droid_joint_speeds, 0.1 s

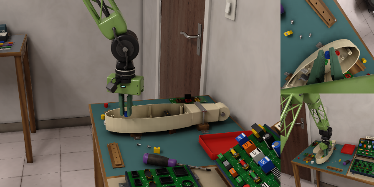R joints 8 36 115 0 29 -72, 758 -97 886, 0 0 -100, -89 45 0, 13. Torso joints 594. Base. Camera 583 -1248 1414, 18 92 -36, 98 -19 0

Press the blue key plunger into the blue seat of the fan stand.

[-0.13, 0.13, -0.26, -0.01, 0.15, 1.43, 1.00, 0.001, 0.000, 0.000, 0.00]
